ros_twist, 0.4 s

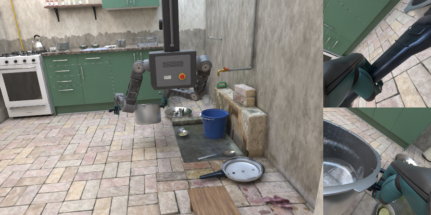R 526 64 383, -15 8 -99, 97 20 -13, 0, tips 16 41 123, 17 49 124, 6 45 63, -10 43 56. L 463 526 368, -8 22 -97, -98 -21 4, 0, tips 15 -38 120, 21 -46 124, 5 -42 120, -12 -47 122. Base. Camera -1768 132 1164, 95 -2 -32, -4 -100 -6

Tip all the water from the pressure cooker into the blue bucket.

right_twist: {linear: {x: 0.000, y: 0.000, z: 0.000}, angular: {x: 0.00, y: 0.00, z: 0.00}}
right_gripper: {position: 0.000}
right_thumb: {thumb_x: 0.000, thumb_y: 0.000, thumb_z: 0.000}
right_index: {index_x: 0.000, index_y: 0.000, index_z: 0.000}
right_middle: {middle_x: 0.000, middle_y: 0.000, middle_z: 0.000}
right_ring: {ring_x: 0.000, ring_y: 0.000, ring_z: 0.000}
left_twist: {linear: {x: 0.000, y: 0.000, z: 0.000}, angular: {x: 0.00, y: 0.00, z: 0.00}}
left_gripper: {position: 0.000}
left_thumb: {thumb_x: 0.000, thumb_y: 0.000, thumb_z: 0.000}
left_index: {index_x: 0.000, index_y: 0.000, index_z: 0.000}
left_middle: {middle_x: 0.000, middle_y: 0.000, middle_z: 0.000}
left_ring: {ring_x: 0.000, ring_y: 0.000, ring_z: 0.000}
cmd_vel: {linear: {x: 0.000, y: 0.000}, angular: {z: -0.584}}
